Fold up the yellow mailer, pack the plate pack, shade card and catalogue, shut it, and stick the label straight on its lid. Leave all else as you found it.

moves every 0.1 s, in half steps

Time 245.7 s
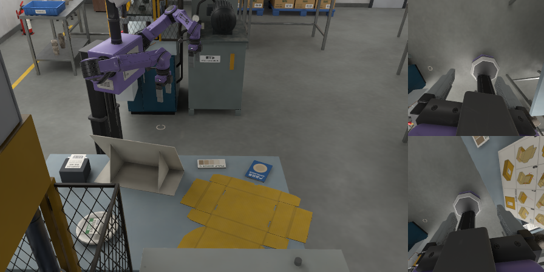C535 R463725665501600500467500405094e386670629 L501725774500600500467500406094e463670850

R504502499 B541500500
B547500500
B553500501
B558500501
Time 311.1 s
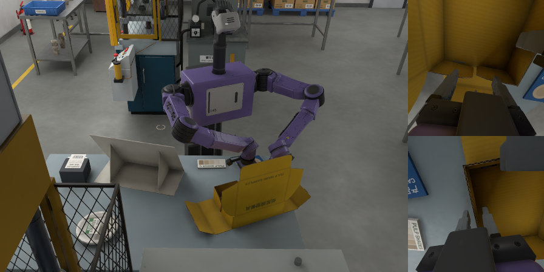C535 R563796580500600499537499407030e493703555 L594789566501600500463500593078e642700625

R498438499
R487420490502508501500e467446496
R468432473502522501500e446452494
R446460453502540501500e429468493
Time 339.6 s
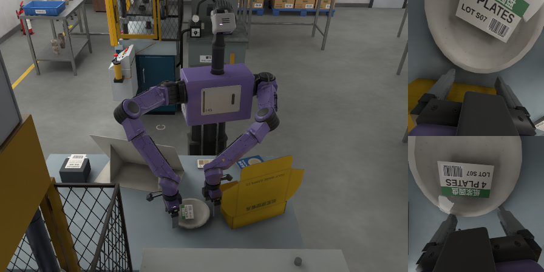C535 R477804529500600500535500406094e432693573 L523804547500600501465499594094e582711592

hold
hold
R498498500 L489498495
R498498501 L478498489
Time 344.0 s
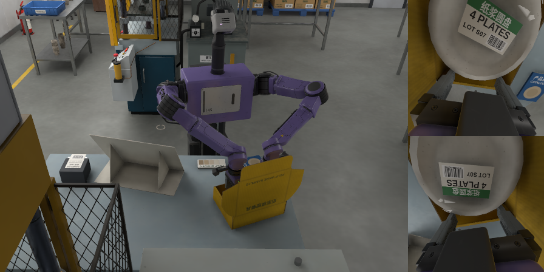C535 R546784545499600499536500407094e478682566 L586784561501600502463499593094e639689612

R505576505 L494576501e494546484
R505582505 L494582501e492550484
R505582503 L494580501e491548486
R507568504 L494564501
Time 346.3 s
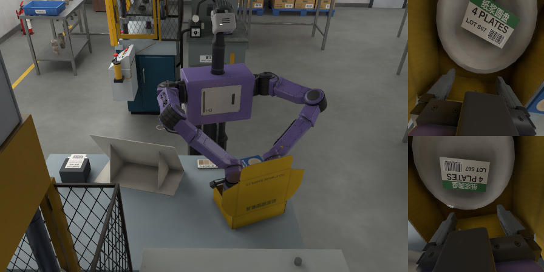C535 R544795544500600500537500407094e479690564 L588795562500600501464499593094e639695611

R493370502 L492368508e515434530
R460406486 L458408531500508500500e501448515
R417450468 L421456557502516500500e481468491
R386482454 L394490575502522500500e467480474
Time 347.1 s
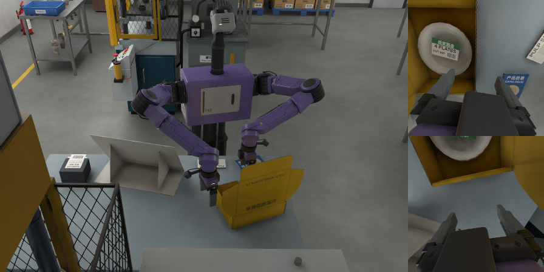C535 R515776534500600500537500407094e451679569 L561777582501600501481500598094e631683607

R462498485 L389500585502520500500
L389500585501520502500e406492455
R500500498 L389500585501522502500e401500458
L389500585500522502500e394504462
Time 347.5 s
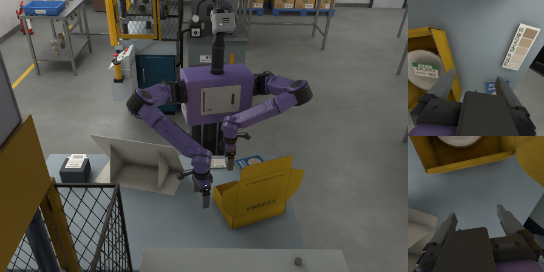C535 R510776532500600500537500407094e448679570 L541777598501600501494499600094e614681599

L397500580500520502500e392504470
L427500555501514502500e426504482
L465498527e466504494
Le494504499
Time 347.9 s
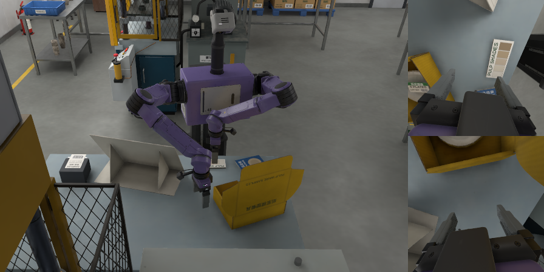C535 R509776532500600500537500407094e448679570 L526777609500600501504499600094e599681595

hold
L502500499
B499500501
B490500504
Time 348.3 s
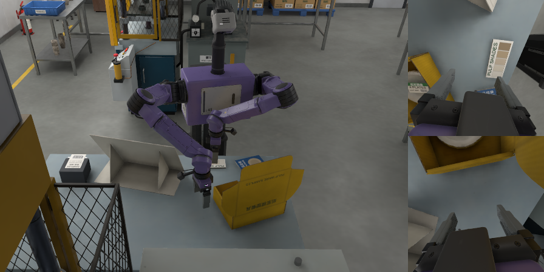C535 R510776532500600500537500407094e448679570 L527777609500600501504499600094e599682595

B475500511
L501498506498500500500 B461499518
B455499521
B457499518
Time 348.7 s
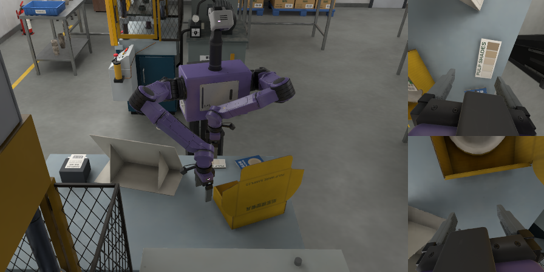C535 R512776545500600500541500409094e449679580 L526777623500600501500499600094e599682612

L500500500 B469500512
B486500506
hold
hold
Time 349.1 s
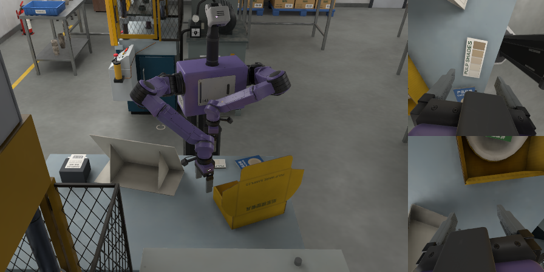C535 R513776553500600499543499410094e449679586 L524777631500600500497500600094e598682622

hold
hold
hold
hold
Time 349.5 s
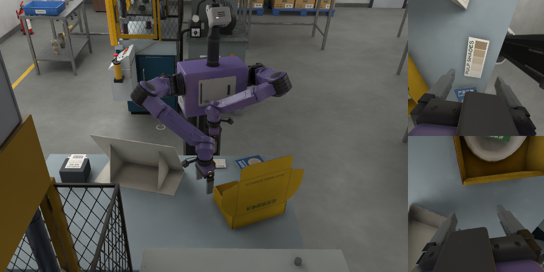C535 R513775553500600499543500410094e449679586 L525777631500600501497499600094e598682621

hold
hold
hold
hold
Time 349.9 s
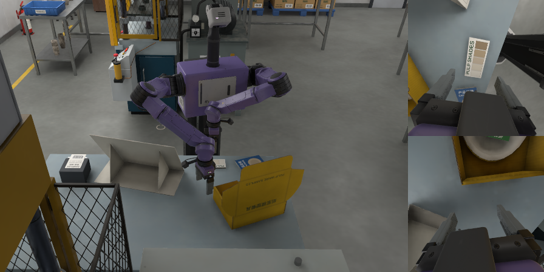C535 R513776552500600500543500410094e449679586 L525777630500600501497499600094e598682621

hold
L500524500
L498550499
L497568501e479544485
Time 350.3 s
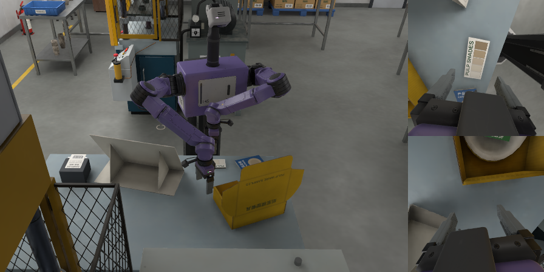C535 R513776553500600500543500410094e449679586 L525781630500600501497499600094e596684620

L497570501e481548486
L497570503e481548488
L499568502e482544490
L499568502500500500500e482546492
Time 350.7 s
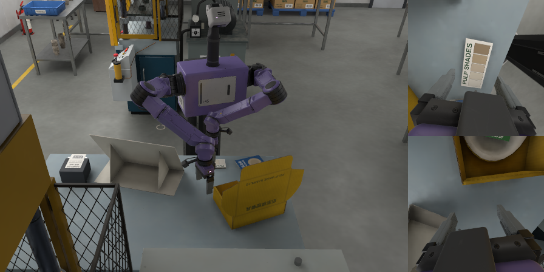C535 R513776553500600500543500410094e449679586 L524794631500600501497499600094e593692618

L497566501e485548493
L497560501
L499546502
L500528500
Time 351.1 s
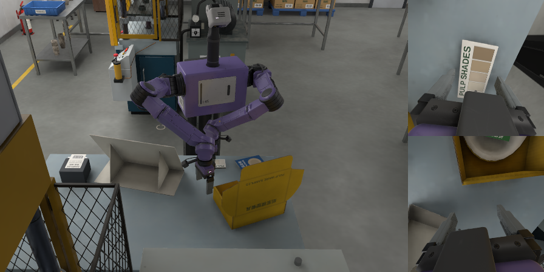C535 R513776553500600500543500410094e449679586 L524805631500600501497499600094e590700617

hold
hold
hold
L500498500500500500480
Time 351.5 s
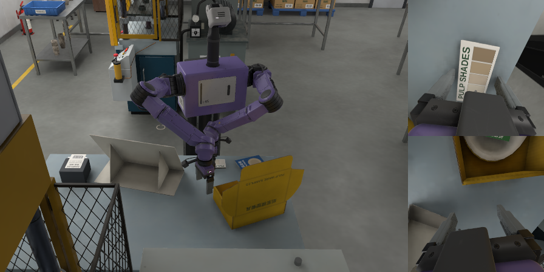C535 R513776553500600500543500410094e449679586 L524807631500600501497499600094e589701617

hold
hold
hold
L500500500500500500494
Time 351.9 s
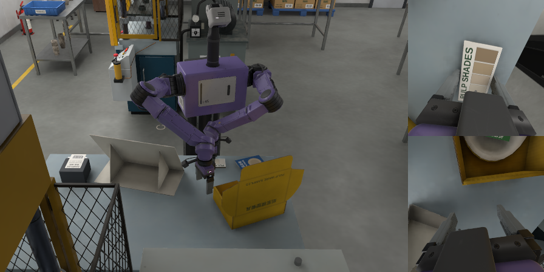C535 R513776553500600500543500410094e449679586 L524806631500600501497499600069e590701617

hold
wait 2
L500474500
L500446500
L501412498e523440507
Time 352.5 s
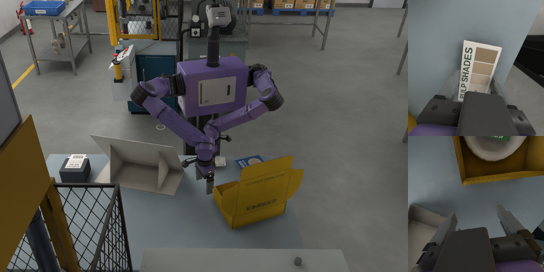C535 R513776553500600500543500410094e449679586 L524802631500600501497499600069e590698617

L501396498e530434511
L505392491500498500500e537434516
L513404477
L530438444501492498500
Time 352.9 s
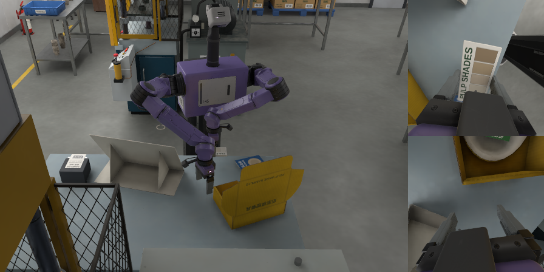C535 R513776553500600500543500410094e449679586 L525784629500600501496499600069e597686620

L546470412503488499500e560492517
L557492390502486501500e562510515
L562498383500486500500e557516513
L564498384500486500500e545516512
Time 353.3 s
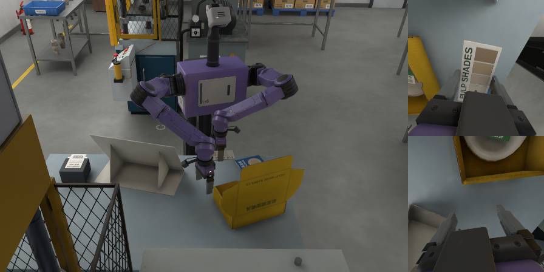C535 R513776553500600500543500410094e449679586 L534780611500600502489498599069e607685623

L561498385500484500500e534514511
L561498385498484499500e527516508
L561498385498484499500e516520503
L562496383499486497500e509524499
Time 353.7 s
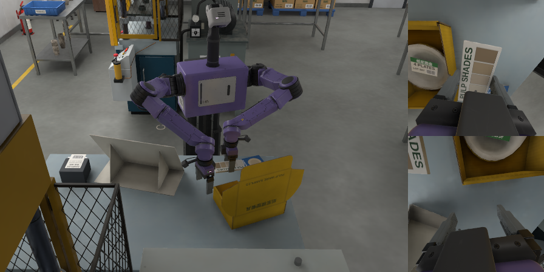C535 R513776553500600500543500410094e449679586 L545780590500600502479498598069e613689624

L562496383499486497500e501524496
L561498385498484499500e492528491
L559498384498484499500e483528488
L559498384498484499500e475534486
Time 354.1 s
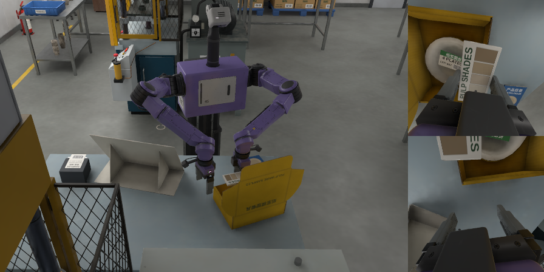C535 R513776553500600500543500410094e449679586 L557779569500600502469498595069e612694623

L555496391498486499500
L538498426
L517498466
hold
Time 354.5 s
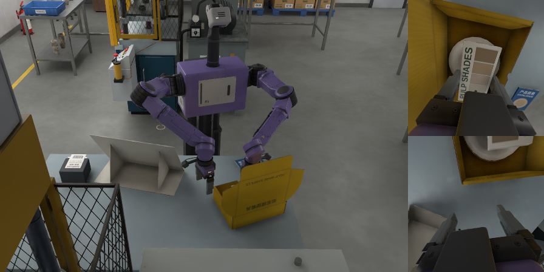C535 R513776552500600500543500410094e449679586 L564779554500600502464498593069e607698621

hold
hold
hold
L501516498
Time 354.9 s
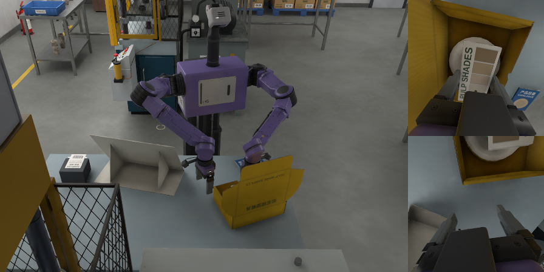C535 R513776553500600500543500410094e449679586 L564779554500600501464499593069e607698621

L503532499
L504548501
L504556501
L502568501
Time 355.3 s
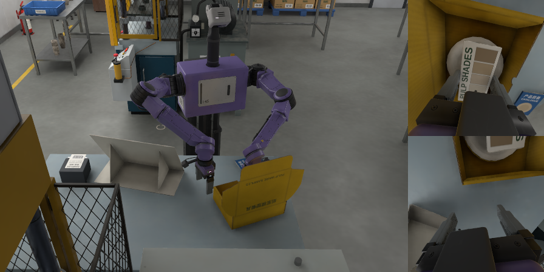C535 R513776553500600500543500410094e449679586 L565786554500600501464499593069e606702620

L499574502
L499564502e488544498
L499544502
L500520500
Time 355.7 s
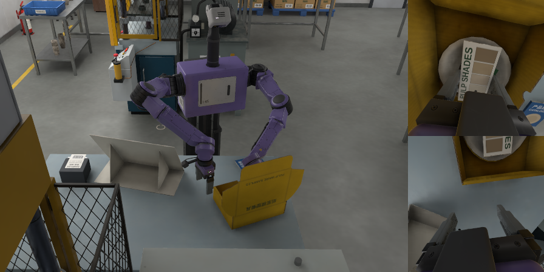C535 R513776553500600500543500410094e449679586 L565798554500600501464499593069e603710620

hold
hold
L499502502500500500512
hold
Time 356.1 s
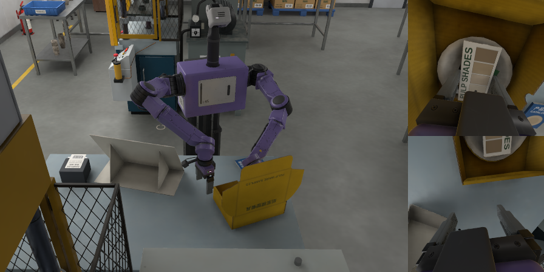C535 R513776553500600500543500410094e449679586 L565799554500600501464499593082e603710620

hold
hold
L500498500
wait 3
R519500527500504500500 L500452500
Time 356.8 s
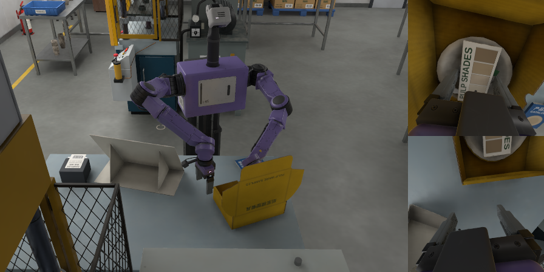C535 R513776553500600500543500410094e449679586 L565799554500600501464499593081e603710620

R540502552500508500500 L500406500
R555502572500510500500 L508380509500502500500e537430509
R558502577500510500466 L519394527
R558502575500510500500 L538432560502506501500
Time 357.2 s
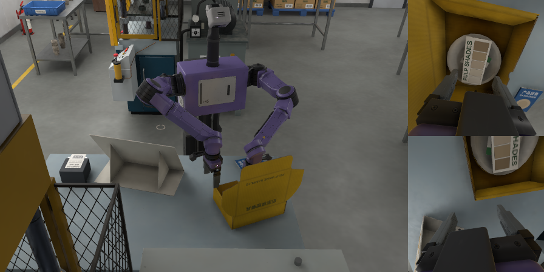C535 R523776565500600499538500407094e455675586 L567780557500600501465499593081e609699622

R556504574500510500500e550484501 L554468590502508501478
R556504574500510500500e552488502 L566492611502508501500
R558504575500510500500e554488502 L570498618502508501500
R556502574500510500500 L572500619502510501500
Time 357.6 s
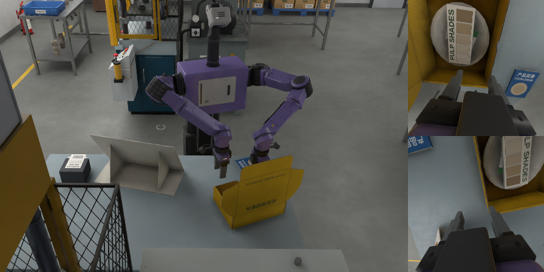C535 R533777579499600499531499405060e465673587 L578777576500600501470499595059e627691632

R556502574501510498500 L571500621502510501500e590484589
R555502574501510498500 L569500620502510501500e585492598
R556504574501510498500 L569500620503510499500e578500604
R556504574500510500500 L570500618501510498500e573506615
